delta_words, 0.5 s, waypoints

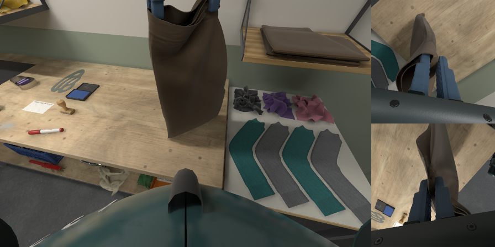R 55 70 399, -8 98 18, 49 19 -85, 8. L -54 67 334, -10 98 17, -48 -20 86, 11. Base. Head 0 49. Camera 1183, 0 75 66, 100 0 0

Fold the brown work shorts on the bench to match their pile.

R right 15 up 9 near 18 tipaway 2 cw 14 tipleft 1 close 2 L up 8 away 11 tipaway 2 cw 14 tipleft 1 close 5 B500500500 E501500
